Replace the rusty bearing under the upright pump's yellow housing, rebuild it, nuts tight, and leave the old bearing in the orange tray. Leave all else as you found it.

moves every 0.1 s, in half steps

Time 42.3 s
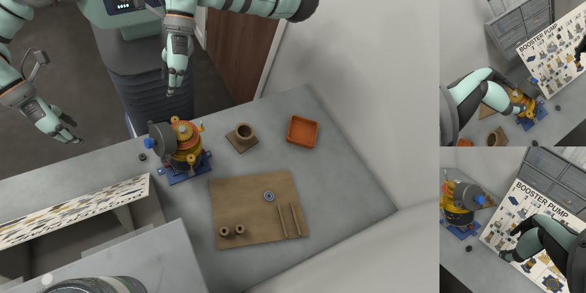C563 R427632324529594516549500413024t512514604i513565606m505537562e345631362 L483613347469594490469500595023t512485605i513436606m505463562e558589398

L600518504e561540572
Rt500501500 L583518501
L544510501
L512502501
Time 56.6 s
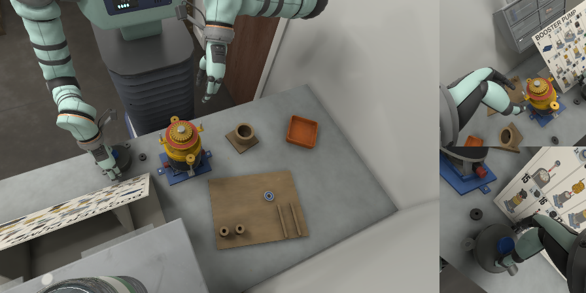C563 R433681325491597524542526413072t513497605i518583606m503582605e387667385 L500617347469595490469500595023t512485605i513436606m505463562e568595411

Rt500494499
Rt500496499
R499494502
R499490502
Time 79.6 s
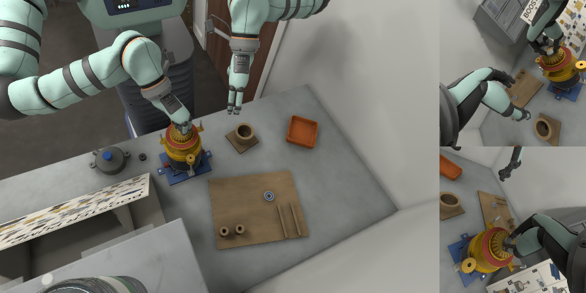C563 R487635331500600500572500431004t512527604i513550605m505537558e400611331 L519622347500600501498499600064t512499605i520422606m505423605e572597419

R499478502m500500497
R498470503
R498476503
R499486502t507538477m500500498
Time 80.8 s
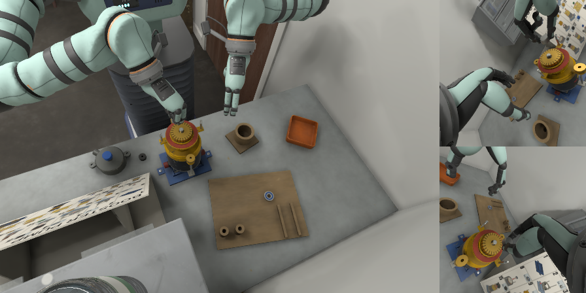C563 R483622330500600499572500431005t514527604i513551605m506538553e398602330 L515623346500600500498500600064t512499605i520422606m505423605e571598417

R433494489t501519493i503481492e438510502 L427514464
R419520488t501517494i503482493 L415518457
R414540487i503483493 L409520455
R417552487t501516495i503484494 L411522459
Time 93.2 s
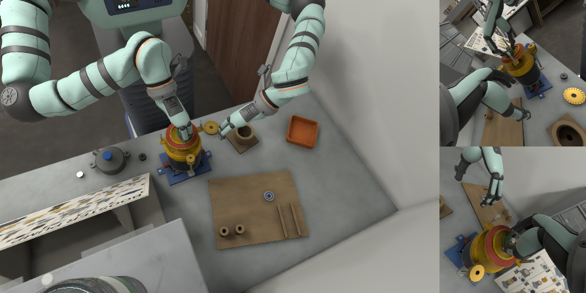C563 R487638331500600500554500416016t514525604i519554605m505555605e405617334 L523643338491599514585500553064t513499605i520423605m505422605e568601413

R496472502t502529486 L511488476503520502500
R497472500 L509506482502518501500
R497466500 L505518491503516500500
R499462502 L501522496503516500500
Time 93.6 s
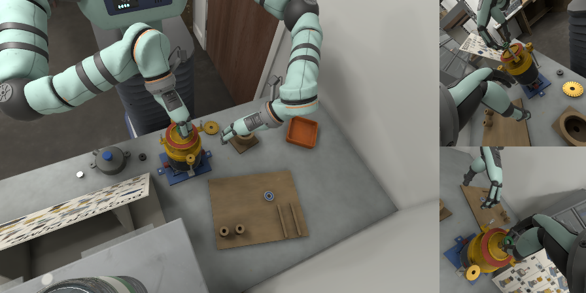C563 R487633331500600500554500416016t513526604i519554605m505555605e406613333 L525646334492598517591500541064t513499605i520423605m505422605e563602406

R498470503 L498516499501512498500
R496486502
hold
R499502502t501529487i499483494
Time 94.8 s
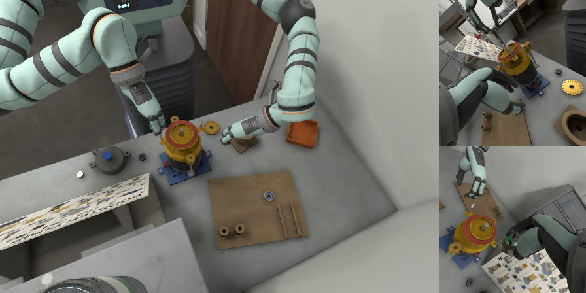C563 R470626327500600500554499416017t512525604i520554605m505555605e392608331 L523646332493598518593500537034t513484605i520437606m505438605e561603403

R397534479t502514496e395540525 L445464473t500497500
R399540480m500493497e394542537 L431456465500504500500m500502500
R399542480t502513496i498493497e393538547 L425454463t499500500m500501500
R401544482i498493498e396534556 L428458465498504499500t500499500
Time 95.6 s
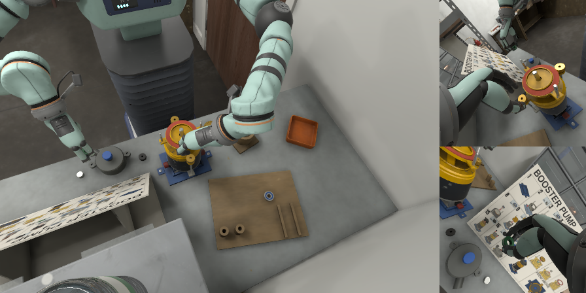C563 R427646318500600500554500416017t512525604i520554605m505555605e346621355 L496636318494598518595500533030t513482605i520440605m505440605e541596386

R409554483e435512578 L476532489499502502500
R412558483e446514577 L488542496
R417564484e459518572 L497544500498502499500
R421568487e472522566 L500538503
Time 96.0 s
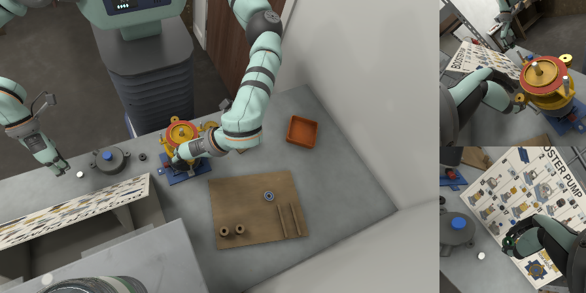C563 R407660314501600500554500416017t512525604i520554605m505555605e334624372 L493645316494598518595500531030t513482605i520440605m505440605e536601384

R430576489e485530559 L500522503
R440584489 L502506504
R456586494 L502498504
R474582498
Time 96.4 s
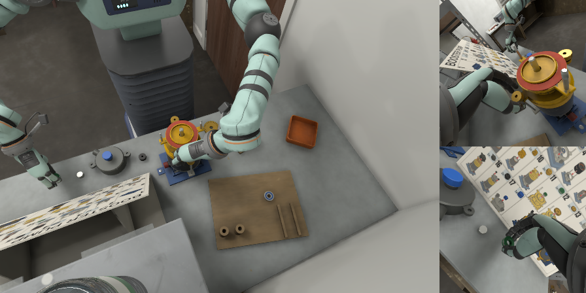C563 R395679311500600500554500416017t512525604i520554605m505555605e332631384 L493647316494598518595500531030t513482605i520440605m505440605e536603384

R487562500
R498538503
R503518502
R502504501
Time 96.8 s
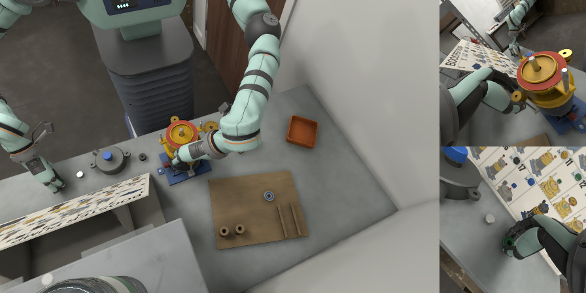C563 R394687311500600500554500416017t512524604i520553605m505555605e334635386 L493647316494598518595500531030t513482605i520440605m505440605e536603384

R500500503
hold
Rt501512497i499494498m500495498
Rt501506499i500497499m500498499
Rt500499500i500501500m500501500
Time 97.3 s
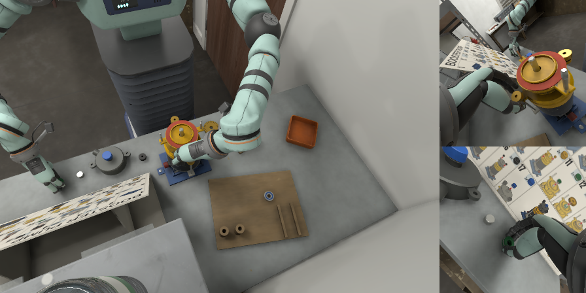C563 R394687311500600500554500416017t512524604i520553605m505555605e334635386 L493647316494598518595500531030t513482605i520440605m505440605e536603384

hold
Rt500498500i500502500m500502500
Rt500498500i500503500m500502500
Rt500496500i500505500m500504500
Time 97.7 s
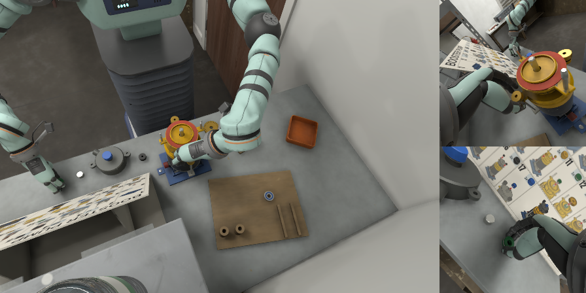C563 R394687311500600500554500416021t512523604i520555605m505557605e334635386 L493647316494598518595500531030t513482605i520440605m505440605e536603384

Rt500495500
Rt500494500i500505500m500501500
Ri500504501
Rt500495501i500504501
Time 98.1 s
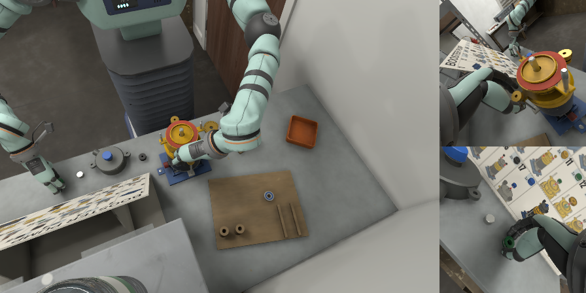C563 R394687311500600500554500416027t512519604i520558605m505560605e334635386 L493647316494598518595500531030t513482605i520440605m505440605e536603384

hold
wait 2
Rt500499500
R503484502500498500500
R506460505500496500500
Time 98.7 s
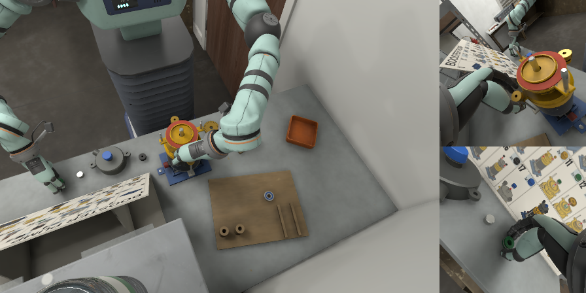C563 R394686311500600500554500416030t512517604i520560606m505559605e333635386 L493647316494598518595500531030t513482605i520440605m505440605e536603384

R526442512499486502500t501501500
R554434524498474503500m500501500
R574432532498468503500i500499499e507482458
R583434536498464503500e516486449
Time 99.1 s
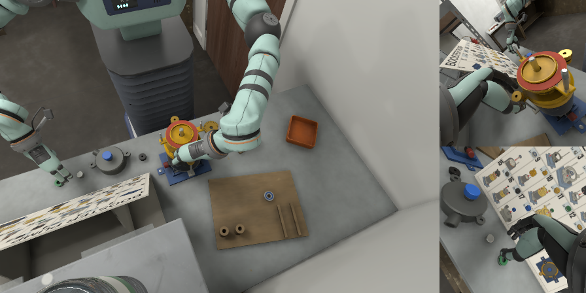C563 R405673315498600498567500426030t512518604i520561606m505560605e332629380 L493647316494598518595500531030t513482605i520440605m505440605e536603384

R588436537498464503500e522484441
R588436537496464502500e530486438
R586436539496462502500e537488435
R586434539496462502500e547488430
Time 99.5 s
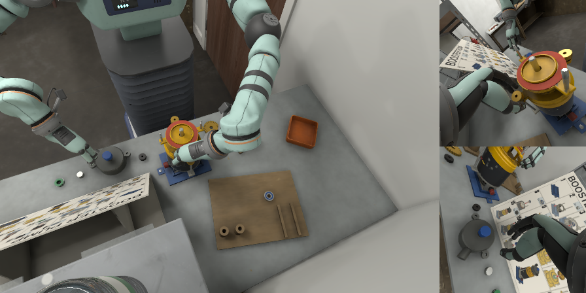C563 R424660323496600494585500448030t512518604i520560605m505560605e338626366 L493647316494598518595500531030t513482605i520440605m505440605e536603384

R586434539496462502500e555490429
R589436538496462502500e566492427
R589436538497464500500
R589436538497464500500
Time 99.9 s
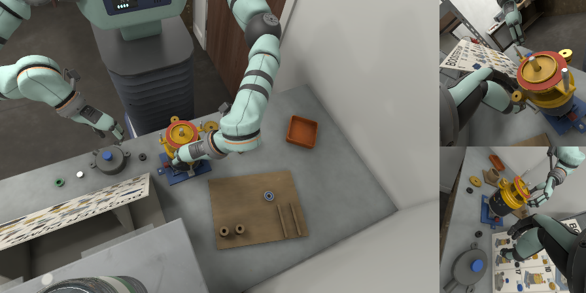C563 R442646331497599490596500473030t512518604i520560605m505560605e352623351 L493647316494598518595500531030t513482605i520440605m505440605e536602384

R591440540496462499500
R592444541496462499500
R594452542496464499500e605492452
R595460543496464499500e609498463
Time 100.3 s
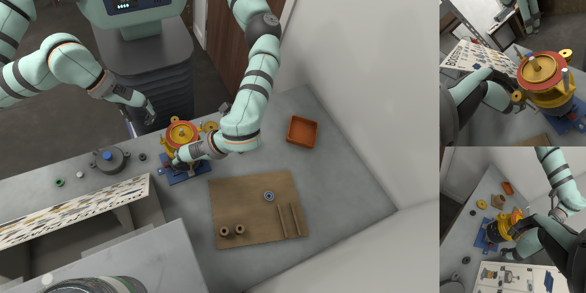C563 R463635339500599486600500501030t512518604i520560605m505560605e373619338 L493647316494598518595500531030t513482605i520440605m505440605e536602384

R588482540496466499500
R576508533497470498500
R552534525495474496500
R529556515495476496500
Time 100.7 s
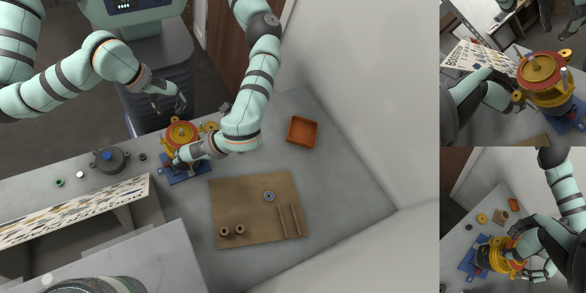C563 R479637345504598483597500524030t512518604i520560605m505560605e390622335 L494647316494598518595500531030t513482605i520440605m505440605e536602384

R511558509498484499500
R502548504e497544523
R499528502498498499500
R500508503
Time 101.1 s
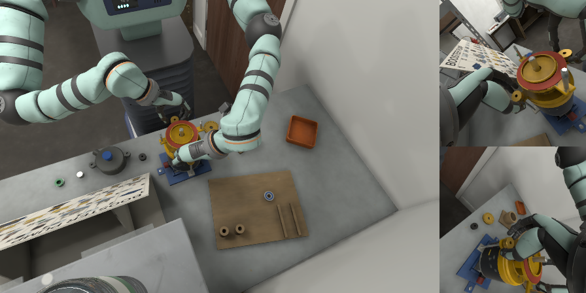C563 R481647346506598482595500532030t512518604i520560605m505560605e390631340 L494647316494598518595500531030t513482605i520440605m505440605e536602384

hold
R499498502
Lt500498500i500502500m500501500
R500496500t500504500i500495500m501496500 L500498503t500494500i500506500m500505500
R501496498i500492500 L502498501
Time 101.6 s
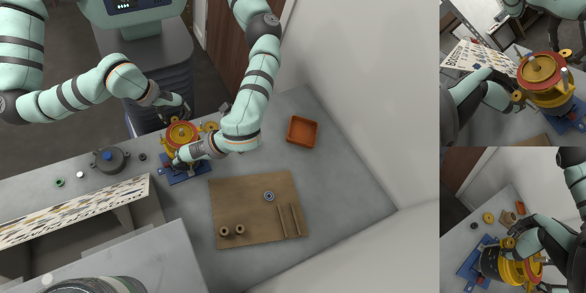C563 R481648346506598482595500532028t512518604i520559605m505560605e390631340 L494647316494598518595500531027t513481605i520441606m505441605e536603384

R501496498t500504500i500496500m500496500 Lt500494500i500506500m500505500
Rt500504500i500497500m500496500 Lt500500499i500505500m500505500
Ri500502500m500496500 L500496503500498500500t500490497i499505498m500504498
Rt500504500m500496500 Lt502477492i498511496m500509496
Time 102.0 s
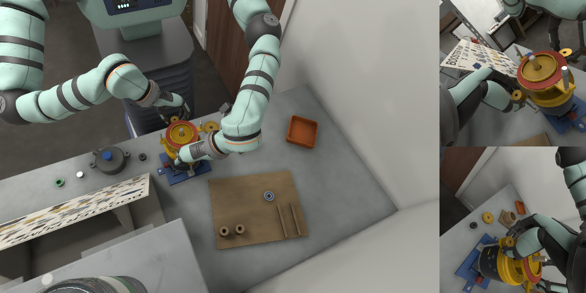C563 R481647345506598482595500532020t513523604i521555605m506555605e390631340 L494647316494598518595500532019t513478604i520446606m505446605e536603384

Rt501508498i499496499m500497499 Lt504465484i497516493m499514493
Rt502521492i498488497m499490495 L500496503t504466483i497517493m499514493
R500498503500490500500t503524490i498487496m499488494 L500496503500490500500t504466483i497519493m499515493
R499496502500474500500t502524490i498488496m499488494 L499496502500474500500t504468484
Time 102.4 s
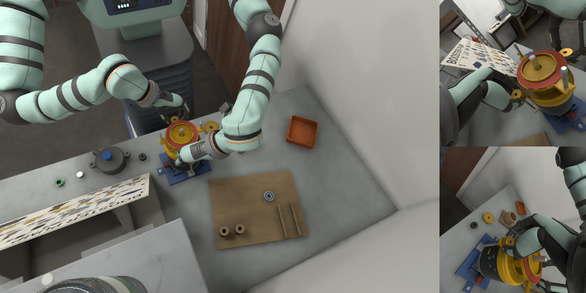C563 R481648345507598482594500535016t513525604i520554605m505554604e390631340 L494648316494598518594500535015t513474604i520446605m505447604e537603385

R499496502500464500500t502525490i498487496m500488495 L500496503499466502500t504469485i497518493m500514494
R500496503500464500500t502523491i498488496 L500496503499464502500t503471487i497515494m500512495
R499496502500464500500 L500496503500464500500t502476490i497513495m500509496
R499496502500464500500t502525490 L500496503500464500500t502479492i498511496m500508497
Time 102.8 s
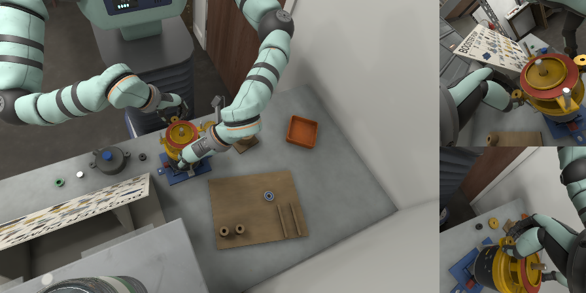C563 R481647345511598485581500559016t513525604i520553605m506553605e391629339 L494647316489598515581500559015t513475604i520447605m505448604e545603389

R499496502500476500500t502522492i498489497m499490496 L498496503502474501500t501482494i498510497m500506498
R499496502500490500500i498490497 Lt501484495i499509497m500505498
Rt502521492 L499496502t501484495
hold
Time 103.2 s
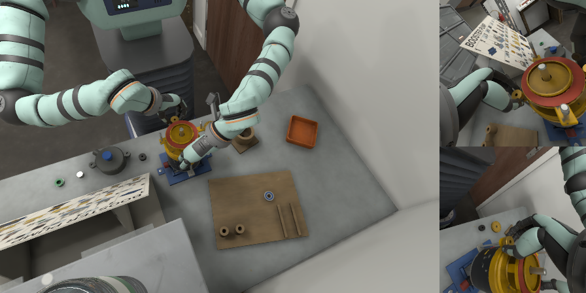C563 R481647345513598486574500568016t513525604i520554605m505553605e392628338 L494647316487598514574500568016t513476604i521447605m505447605e548602391

Rt501518494i499491497m500492497 Lt501484495
Rt500508498i500496499m500496499 Lt500493498i499504499m500502499
R500498503t500499500i500501500m500501500 Lt500501500i500499500m500499500
Lm500499500
Rt500499500i499502500m500502500 Lt500501500i500498500m500498500
Rt500499500i500502500m500502500 Lt500502500i500498500m500498500
Rt500497500i500504500m500504500 Lt500503500i500496500m500496500
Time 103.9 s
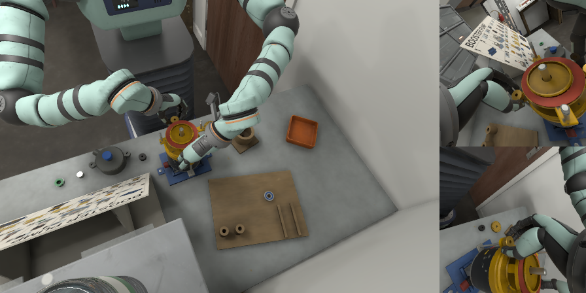C563 R481647345513598486574500568021t513522604i520556605m505556605e392629338 L494647316487598514574500567021t513479605i521445605m505445605e548602391

R500496503 Lt500504500i500496500m500496500
Ri500502500m500502500 L499498502t500502500i499497500
hold
Rt500499500
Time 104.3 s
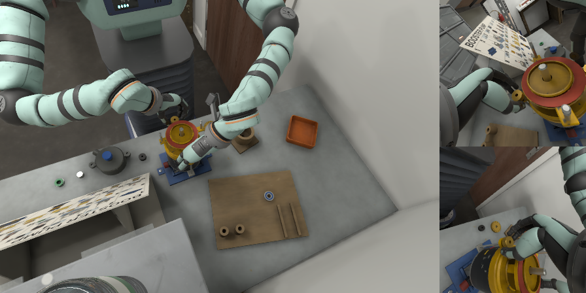C563 R481647345513598486574500568027t512520604i520559605m505559605e392628338 L494647316487598514574500567028t513481604i520441605m505441605e547602391

hold
Rm500501500 Lt500499500
R495498506500504500500e499508504 L504496498498504499500
R492498514500510500500e492512507 L509496492498510499500
R497496523500512500500 L499496482500512500500
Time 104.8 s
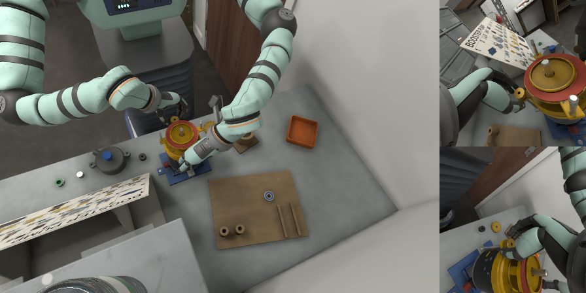C563 R480647347512598486577500564027t512519604i520559605m505560605e391630339 L495647314488598515577500564027t513481604i520441605m505441605e546602390

R511496529500514500500 L486496476500512500500
R525498507500514500500 L473498499500514500500
R535498471500514500500 L466498534500514500500
R511498456500514500500t497504500 L488498551499514502500e529500518
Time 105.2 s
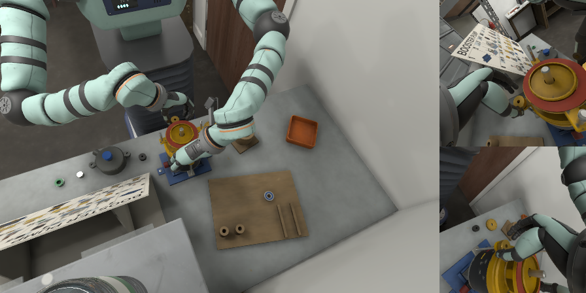C563 R485647345510598485583500555035t516512605i520559605m505560605e395629339 L490647316490598516583500555036t506489605i520441605m505441605e542603387

R472498461500512500500t494510499 L528498549499514502500t510491500
R452496491498508499500 L546498515t505493500
R457496533t499502500 L539498472t501498500
R489498547e498512506 L509498456
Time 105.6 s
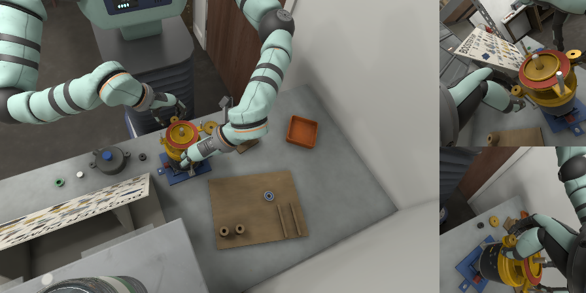C563 R478647346510598483586500551031t512520604i520562606m504566606e387629339 L498647315490598516586501551031t514480605i521435606m505439605e545603389

R528500542t501499500i500494499m501493498e539512502 L469498461501500498500t499501500i499506499m500506499
R548498509i500499500m501495499 L452498493m500501500
R542496472m501499500 L460496532
R509496456 L493496552t504496500
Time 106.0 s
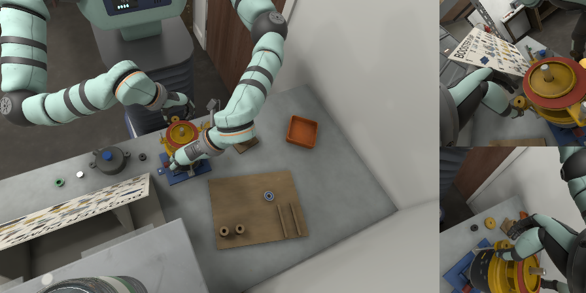C563 R485647345509598484586500551034t516512605i520559605m506559605e395630339 L490647316491598516586500551036t505490604i520441605m505441605e540602386

R471498462t493509499 L529498550t510490500
R452496493 L546498515t506492499
R457496533t499502500 L539496472t501498500
R489498547i500493499e497510508 L509498456
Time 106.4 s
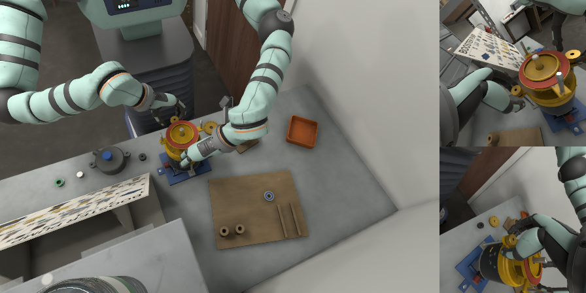C563 R478647346510598484586500551031t512520604i520562606m506566606e387629339 L498647316490598517586500551031t514480604i522435606m506438606e544603389

R528498542t501500500i500494499m500492498e538510504 L469498461m500506498
R547498511i500499500 L452498493i499504500m500502500
R542498472m500499500 L460498532m500500501
R509496456t496502500 L491498551m500499501
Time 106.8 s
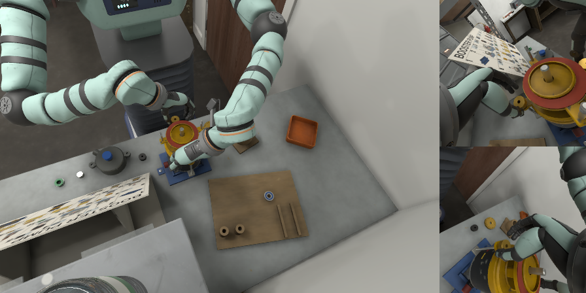C563 R485647345509598484586500551034t517512605i520559605m506559605e395630339 L490647316491598516586500551036t506490605i520441606m506441606e540602386

R469498461t492509500 L528498549t510490500e554502534
R450498492 L546498515e528498516
R457496533t500502500 L539496472t501498500i500499500e480498487
R489498547t501500500i500493499 L509496456m499506498
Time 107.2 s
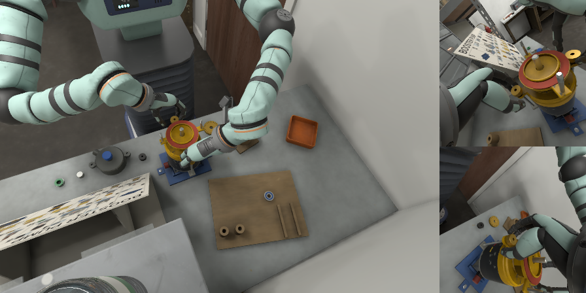C563 R478647346510598484586500551031t512520605i520562606m505566607e387630339 L498647316490598516586500551031t513480605i521435606m506438606e545602389

R528498542i500493499 L471498460t499501500i499506499m499506498
R547498511i500498500m500495499 L453498492i499504499m500502499
R542496472m500499500 L459496534i500501500
R509496456i500501500e508500499 L491498554
